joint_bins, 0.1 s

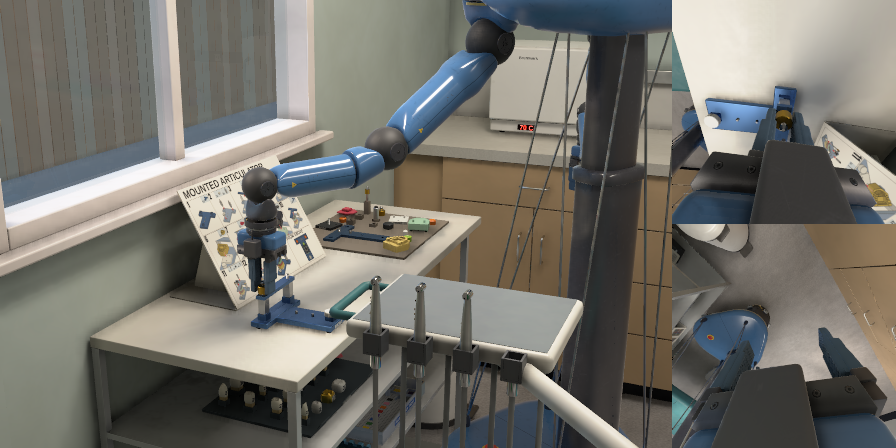R joints 45 -1 114 0 -114 -45, 319 -456 883, 0 0 -100, 0 -100 0, 94. L joints 87 47 42 0 -89 30, 117 824 892, 0 0 -100, 90 45 0, 24. Torso joints 711. Base. Camera -1419 1698 1563, 79 -55 -29, -57 -82 -1

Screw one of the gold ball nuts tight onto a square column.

128 128 128 128 128 128 255 128 128 128 128 128 86 2 128 128 128 128
